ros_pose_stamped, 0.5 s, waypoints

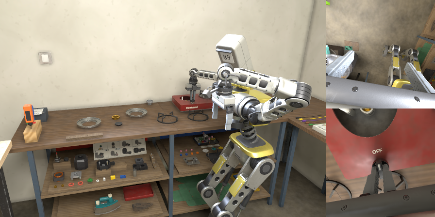R 69 -631 107, 0 0 -100, -100 0 0, 11. L 321 346 344, 0 0 -100, 0 -100 0, 110. Base. Camera 822 1283 789, -24 -90 -35, -97 26 1
right_pose: {position: {x: 0.0688, y: -0.6306, z: 0.1075}, orientation: {x: -0.707, y: 0.707, z: 0.001, w: 0.001}}
right_gripper: {position: 0.0108}
left_pose: {position: {x: 0.3210, y: 0.3464, z: 0.3439}, orientation: {x: 1.000, y: 0.001, z: 0.000, w: 0.000}}
left_gripper: {position: 0.1100}
base: {forward: 0.0000, left: 0.0000, turn_left: 0.000}

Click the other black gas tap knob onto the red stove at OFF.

right_pose: {position: {x: 0.0684, y: -0.6313, z: 0.0842}, orientation: {x: -0.707, y: 0.708, z: 0.000, w: -0.001}}
right_gripper: {position: 0.0003}
left_pose: {position: {x: 0.3209, y: 0.3460, z: 0.3441}, orientation: {x: 1.000, y: 0.001, z: 0.000, w: 0.000}}
base: {forward: -0.0001, left: 0.0000, turn_left: 0.000}
